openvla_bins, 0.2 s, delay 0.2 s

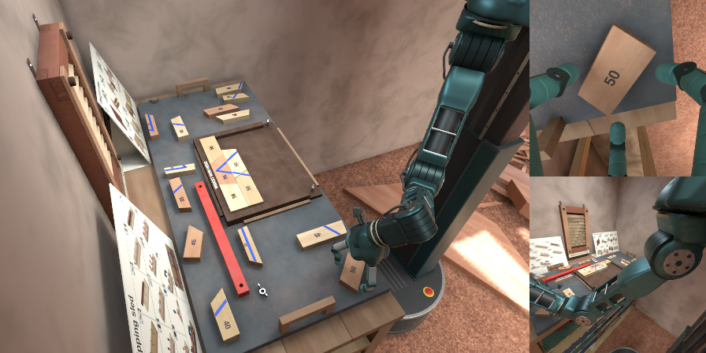R 240 235 885, 0 69 72, 92 29 -27, 83, tips 0 -50 153, 43 25 153, -43 25 153. Base. Camera 872, 1 -69 -72

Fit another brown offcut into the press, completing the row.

128 133 133 128 128 128 145 128 128 128 128 128 128 128 128 128 128 128 128
